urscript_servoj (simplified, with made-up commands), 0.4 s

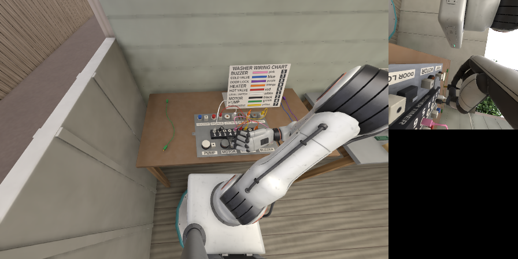R joints 50 27 125 4 111 98, 384 -72 104, 58 63 -51, -69 72 11, 1, tips 25 49 155, 26 78 157, 9 65 88, -14 61 79, -32 59 72. Torso joints 537. Base. Head 0 56. Camera 12 154 751, 55 0 -83, 0 -100 0
servoj([0.8648, 0.4667, 2.1753, 0.0678, 1.9452, 1.7106])
rq_move(253)
set_thumb([0.025, 0.049, 0.155])
set_index([0.026, 0.078, 0.157])
set_middle([0.009, 0.065, 0.088])
set_ring([-0.014, 0.061, 0.079])
set_little([-0.032, 0.059, 0.072])
set_torso([0.537])
set_base([0.000, 0.000, 0.0000])
set_head([-0.0002, 0.9843])

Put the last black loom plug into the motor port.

servoj([0.8765, 0.5495, 2.1559, 0.0984, 1.8773, 1.7114])
rq_move(255)
set_thumb([0.028, 0.077, 0.139])
set_index([0.031, 0.053, 0.140])
set_little([-0.032, 0.060, 0.071])
set_base([0.000, 0.000, -0.0002])
